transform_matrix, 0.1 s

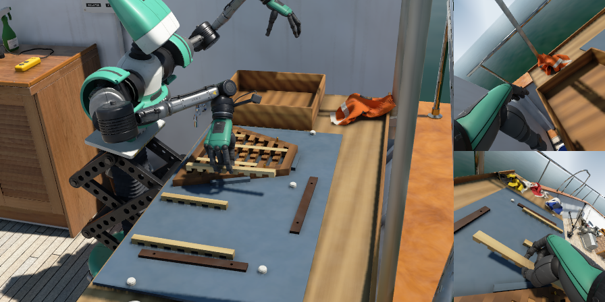R 489 -296 936, 16 -1 -99, -2 -100 0, 0, tips 15 33 124, 22 62 125, 6 34 76, -13 62 122, -19 33 63. L 462 473 1101, 0 0 -100, -100 0 0, 96, tips 15 12 123, 21 -106 124, 4 -106 125, -12 -107 122, -28 -104 102. Base. Camera 923 -1483 1677, -31 82 -48, 95 32 -6
right matrix: 0.987 -0.018 0.159 0.489 -0.017 -1.000 -0.006 -0.296 0.159 0.003 -0.987 0.936; gripper: 0.000; thumb: 0.015 0.033 0.124; index: 0.022 0.062 0.125; middle: 0.006 0.034 0.076; ring: -0.013 0.062 0.122; little: -0.019 0.033 0.063
left matrix: 0.001 -1.000 -0.003 0.462 -1.000 -0.001 -0.001 0.473 0.001 0.003 -1.000 1.101; gripper: 0.096; thumb: 0.015 0.012 0.123; index: 0.021 -0.106 0.124; middle: 0.004 -0.106 0.125; ring: -0.012 -0.107 0.122; little: -0.028 -0.104 0.102
base: 0.000 0.000 0.000

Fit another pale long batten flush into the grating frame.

right matrix: 0.986 0.000 0.167 0.485 0.000 -1.000 -0.002 -0.245 0.167 0.002 -0.986 0.937; thumb: 0.015 0.041 0.122; index: 0.021 0.055 0.123; ring: -0.012 0.061 0.122
left matrix: 0.001 -1.000 -0.002 0.462 -1.000 -0.001 -0.002 0.473 0.002 0.002 -1.000 1.101
